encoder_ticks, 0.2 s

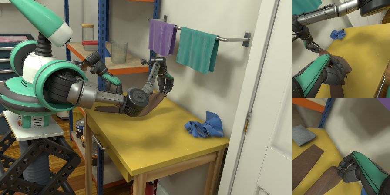R joints 78 24 -52 75 52 -77 17, 662 -92 994, 0 0 -100, 93 36 0, 0, tips 16 44 122, 21 56 125, 5 54 124, -12 51 122, -28 53 110. L joints 72 23 -64 131 47 -97 55, 362 -58 994, 1 0 -100, -82 57 -1, 0, tips 16 -44 122, 21 -58 125, 4 -56 124, -13 -54 122, -28 -55 109. Torso joints 238. Base. Camera -272 -1127 1515, 58 72 -38, 80 -60 7
2931,2320,1459,2897,2638,1177,2244,0,16,44,122,21,56,125,5,54,124,-12,51,122,-28,53,110,2871,2313,1318,3533,2585,947,2672,0,16,-44,122,21,-58,125,4,-56,124,-13,-54,122,-28,-55,109,238,0,0,2048

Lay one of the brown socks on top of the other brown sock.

2947,2273,1448,2864,2619,1178,2261,0,17,54,118,21,47,122,5,52,123,-12,50,122,-28,53,110,2855,2376,1351,3567,2613,957,2644,0,17,-52,118,20,-50,122,4,-54,123,-13,-54,122,-27,-55,109,238,0,0,2048
